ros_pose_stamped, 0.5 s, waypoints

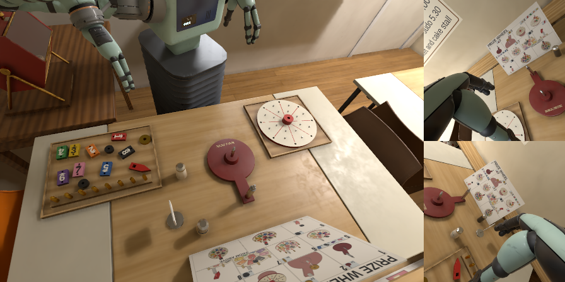R 314 -388 357, 0 0 -100, 100 0 0, 81, tips 13 -10 103, 18 89 104, 3 90 105. L 399 -79 425, 0 0 -100, -100 0 0, 81, tips 13 10 103, 18 -89 104, 3 -90 105. Base. Camera 774 -481 706, -40 38 -83, 61 79 7
right_pose: {position: {x: 0.3142, y: -0.3885, z: 0.3572}, orientation: {x: -0.707, y: -0.707, z: 0.000, w: 0.001}}
right_gripper: {position: 0.0806}
right_thumb: {thumb_x: 0.0126, thumb_y: -0.0103, thumb_z: 0.1033}
right_index: {index_x: 0.0178, index_y: 0.0890, index_z: 0.1043}
right_middle: {middle_x: 0.0034, middle_y: 0.0896, middle_z: 0.1053}
left_pose: {position: {x: 0.3990, y: -0.0792, z: 0.4250}, orientation: {x: 0.708, y: -0.707, z: -0.001, w: 0.000}}
left_gripper: {position: 0.0806}
left_thumb: {thumb_x: 0.0127, thumb_y: 0.0103, thumb_z: 0.1033}
left_index: {index_x: 0.0178, index_y: -0.0890, index_z: 0.1043}
left_middle: {middle_x: 0.0034, middle_y: -0.0895, middle_z: 0.1053}
base: {forward: 0.0000, left: 0.0000, turn_left: 0.000}

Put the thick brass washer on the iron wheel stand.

right_pose: {position: {x: 0.3131, y: -0.3864, z: 0.3585}, orientation: {x: -0.707, y: -0.707, z: 0.000, w: 0.000}}
left_pose: {position: {x: 0.3979, y: -0.0770, z: 0.4258}, orientation: {x: 0.708, y: -0.707, z: -0.001, w: 0.000}}
base: {forward: 0.0021, left: -0.0144, turn_left: 0.016}
